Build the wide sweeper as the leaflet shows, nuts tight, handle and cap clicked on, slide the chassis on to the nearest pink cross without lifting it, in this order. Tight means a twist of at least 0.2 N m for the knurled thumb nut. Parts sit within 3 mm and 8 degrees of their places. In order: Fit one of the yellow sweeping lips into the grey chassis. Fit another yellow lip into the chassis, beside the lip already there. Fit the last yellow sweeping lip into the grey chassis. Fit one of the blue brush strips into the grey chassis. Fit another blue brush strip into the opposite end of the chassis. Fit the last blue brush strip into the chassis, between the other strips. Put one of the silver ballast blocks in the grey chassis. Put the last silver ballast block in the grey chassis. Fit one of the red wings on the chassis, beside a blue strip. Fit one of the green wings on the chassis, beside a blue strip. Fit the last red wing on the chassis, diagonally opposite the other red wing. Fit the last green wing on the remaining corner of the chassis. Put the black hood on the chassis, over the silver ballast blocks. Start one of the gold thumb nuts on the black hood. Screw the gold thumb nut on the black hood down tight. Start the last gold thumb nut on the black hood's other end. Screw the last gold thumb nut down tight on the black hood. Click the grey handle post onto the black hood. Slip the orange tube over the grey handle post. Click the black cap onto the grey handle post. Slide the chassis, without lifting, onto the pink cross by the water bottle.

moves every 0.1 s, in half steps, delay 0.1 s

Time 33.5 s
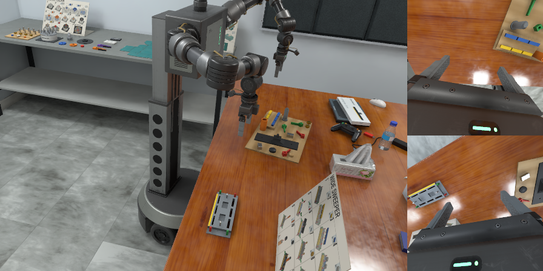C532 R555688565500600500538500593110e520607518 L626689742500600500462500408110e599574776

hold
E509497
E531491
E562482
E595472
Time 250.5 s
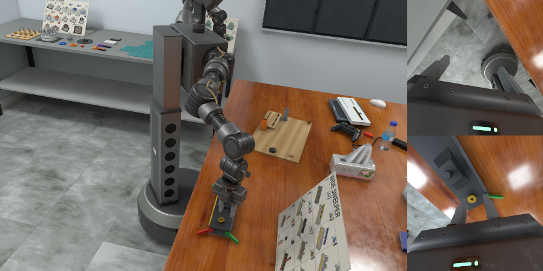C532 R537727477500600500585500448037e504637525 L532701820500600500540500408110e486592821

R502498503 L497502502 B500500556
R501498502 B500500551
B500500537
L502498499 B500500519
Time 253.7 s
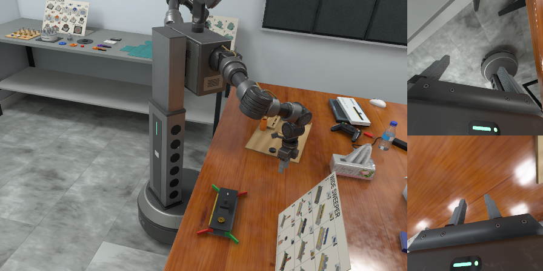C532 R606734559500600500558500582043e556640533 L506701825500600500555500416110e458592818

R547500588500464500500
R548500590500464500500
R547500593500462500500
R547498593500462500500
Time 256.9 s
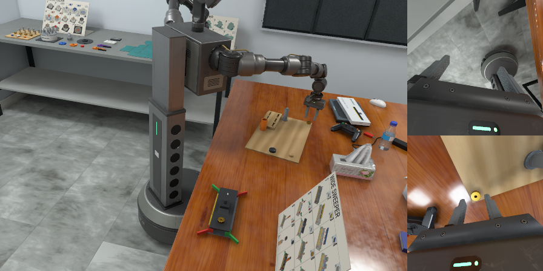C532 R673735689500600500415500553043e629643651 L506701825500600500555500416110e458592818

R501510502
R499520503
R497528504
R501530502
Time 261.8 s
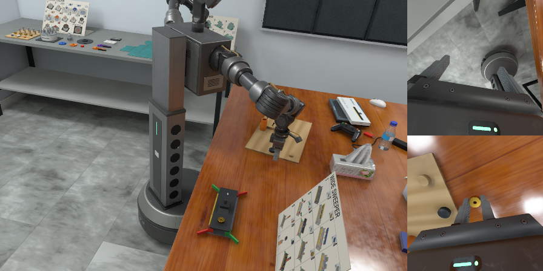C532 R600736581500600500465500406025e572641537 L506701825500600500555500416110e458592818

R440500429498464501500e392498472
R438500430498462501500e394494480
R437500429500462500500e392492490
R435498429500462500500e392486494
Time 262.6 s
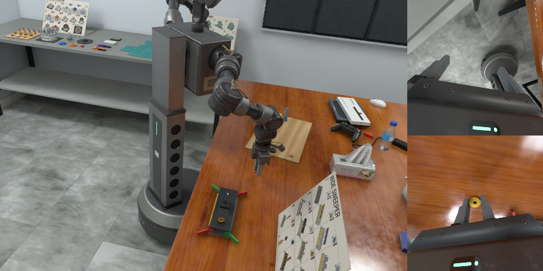C532 R571736549500600500523500403025e522636532 L505701825500600500555500417110e458592818

R436496431500462500500e463424512
R436492431500462500500e478416513
R435488432499464498500e492418515
R434486430499462498500e505420515
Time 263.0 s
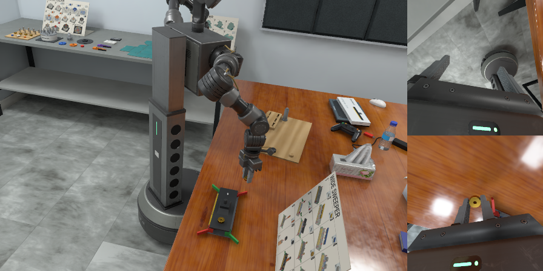C532 R558735534500600500549500413025e516619535 L506701825500600500555500417110e458592818

R434484430500462500500e518428513
R437486433500464500500e526442512
R444486438498468501500e513464509
R452490448498472501500e505480506
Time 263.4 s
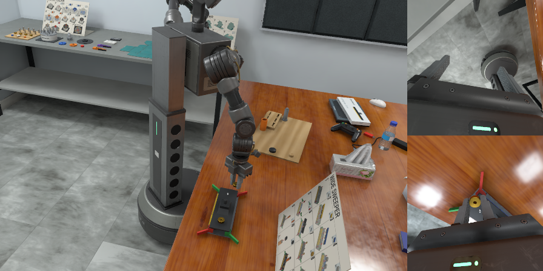C532 R545732521500600500569500427025e520608537 L506701825500600500555500417110e458592818

R467504465500482500500e511496499
R484514481500490500500e515508495
R495514494e509508496
R499506498e504502498
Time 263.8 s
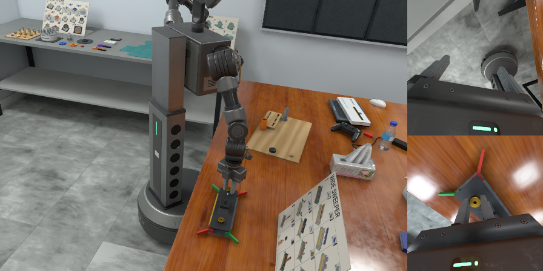C532 R540734515500600500577500436025e522607537 L506701825500600500555500416110e458592818

hold
hold
R498498501
R496500502
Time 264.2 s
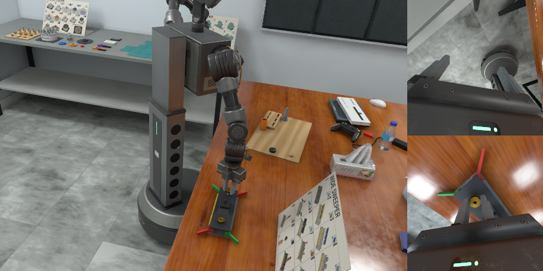C532 R539734515500600500577500436025e522607537 L505701825500600500555500416110e458592818

R496506502
R498510501
R500510500
R500510500
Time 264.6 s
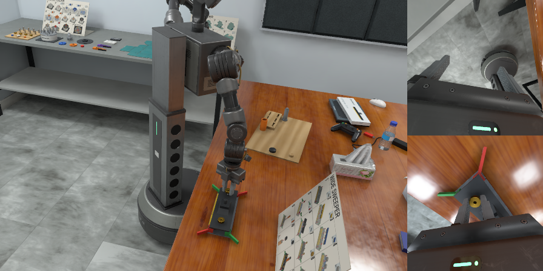C532 R539735515500600500577500436025e522608537 L506701825500600500555500416110e458592818

hold
R500502500500498500500
hold
hold
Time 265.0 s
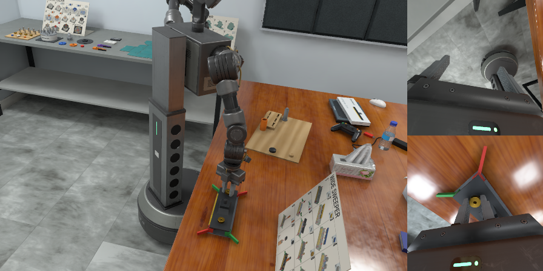C532 R539736515500600500577500437025e522609536 L506701825500600500555500416110e458592818

R500500500499544498500
R500500500499590498500
R500500500500606500500
R500500500500608500500e462520504
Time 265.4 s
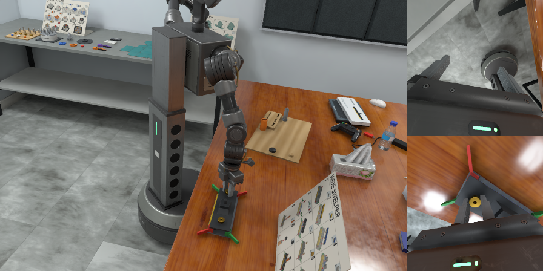C532 R539736515500600500536500407025e518611537 L506701825500600500555500416110e458592818

R500500500499608498500
R500500500499606498500e477512503
R500500500500606500500
R499500498500606500500e502502499
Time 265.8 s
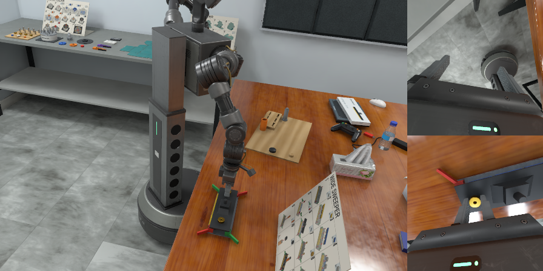C532 R539736515500600500458500409025e512614537 L505701825500600500555500417110e458592818

R499500498500606500500
R499500498500606500500e504498500
R500500500500608500500e506498499
R500500500500606500500e506498499
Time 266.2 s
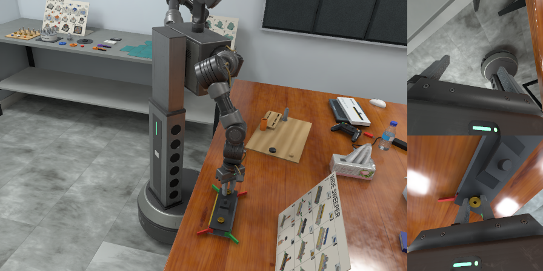C532 R539736515500600500406500467025e512614537 L505701825500600500555500417110e458592818

R500500500500606500500
R500500500500608500500e502500499
R500500500500608500500e508496498
R500500500500608500500e502500499
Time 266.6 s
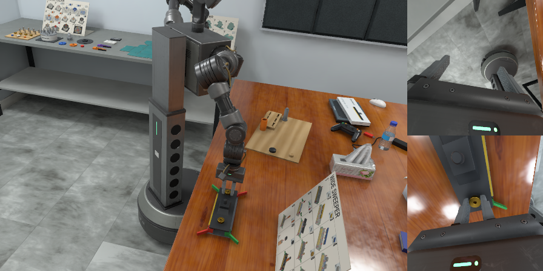C532 R539736515500600500411500545025e513614537 L506701825500600500555500416110e458592818

R500498500500606500500e500502500
R500498500500608500500e500502500
R498498501500606500500e500500500
R498498501500608500500e494502501
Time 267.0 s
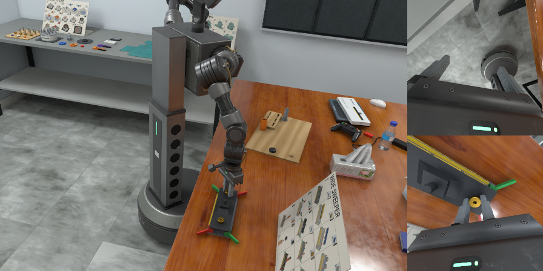C532 R539736515500600500470500595025e512614537 L506701825500600500555500417110e458592818

R500498500500606500500e502500499
R500498500500606500500e500500500
R500498500500606500500e504496500
R500498500500608500500e498500501
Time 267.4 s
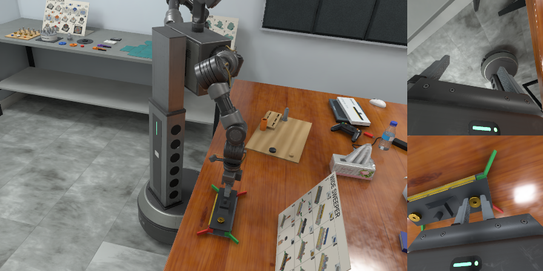C532 R539736515500600500547500588025e512614537 L506701825500600500555500416110e458592818

R501498502500608500500e498500501
R501498502500606500500
R501498502500606500500
R500498500500600500510e475516504
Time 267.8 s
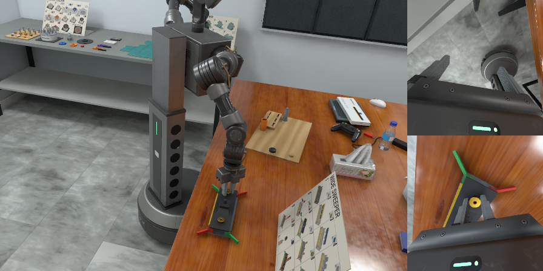C532 R539736515500600500596500528025e509617538 L506701825500600500555500416110e458592818

R498498501500564500509
R498498501500522500500
hold
R500500500500494500500
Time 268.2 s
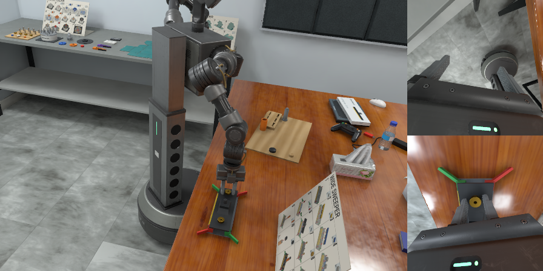C532 R539736515500600500600500500034e507618538 L506701825500600500555500416110e458592818

R500500500500458500500e517486498
R500500500500418500500
R502500499500398500500
R500500500500394500500
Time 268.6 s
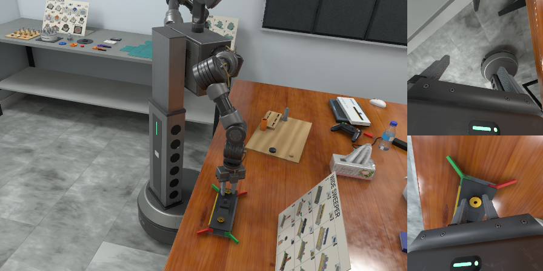C532 R539736515500600500592500539034e510615538 L506701825500600500555500417110e458593818

R500500500500396500500
R500500500500396500500
R500500500502396499500
R500500500500396500500
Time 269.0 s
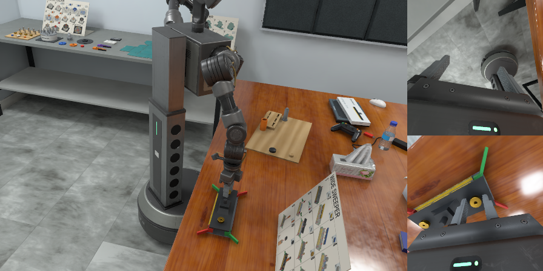C532 R539736515500600500538500593034e517612537 L506701825500600500555500416110e458592818

R500500500500396500500
R501500502500396500500
R500500500500396500500
R500500500500398500500
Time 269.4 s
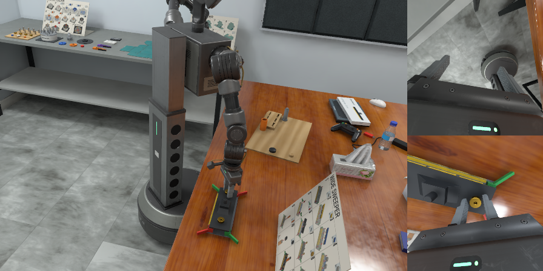C532 R539736515500600500462500593034e524609536 L506701825500600500555500416110e458592818

R500498500500396500500
R497498499500398500500
R500500500500396500500
R500500500500396500500e524498499
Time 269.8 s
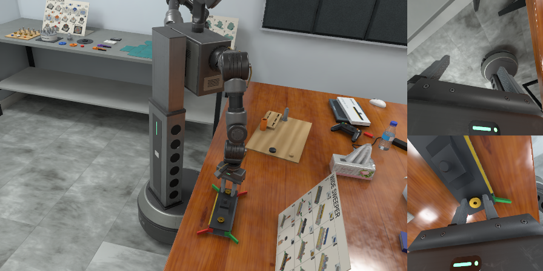C532 R539736515499600500408499540034e532607536 L506701825500600500555500416110e458592818

R500500500500396500500e506500499
R499500498500396500500e500500500
R500500500500398500500e500500500
R500500500502398499500e500500500
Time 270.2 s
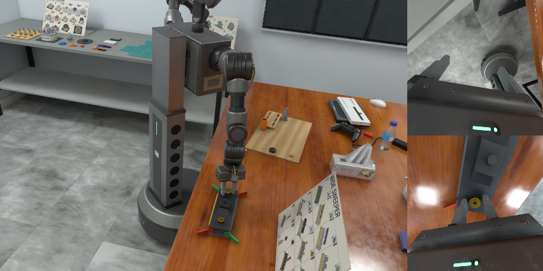C532 R539736515499600500410499455034e535606536 L506701825500600500555500416110e458592818

R500500500502396499500e496500500
R500500500500396500500e496500500
R501500502499396498500e500500500
R500500500500396500500e500500500
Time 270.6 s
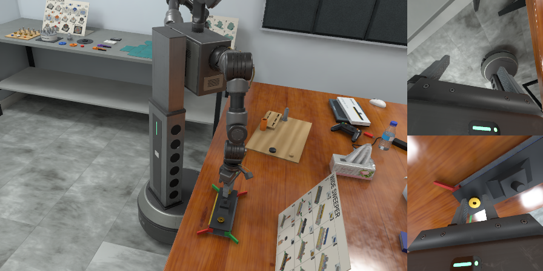C532 R539736515500600500458500409034e535606536 L506701825500600500555500416110e458592818

R500500500500394500500e500500500
R500500500500396500500e500500500
R500500500500396500500e500500500
R500500500500404500500e500500500
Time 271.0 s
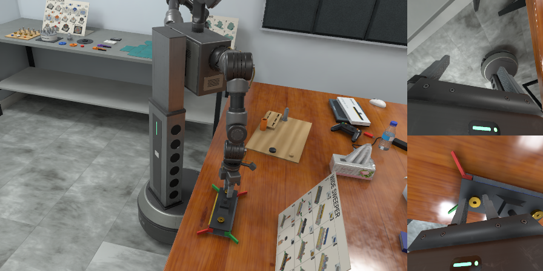C532 R539736515500600500543500410034e535606536 L506701825500600500555500416110e458592818

R500500500500438500500
hold
hold
R500500500500500500466
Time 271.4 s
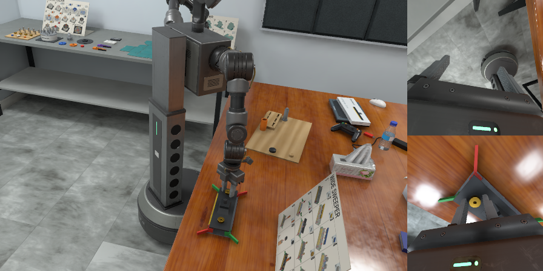C532 R539736515500600500566500425034e536606536 L506701825500600500555500416110e458592818

hold
hold
hold
hold
hold
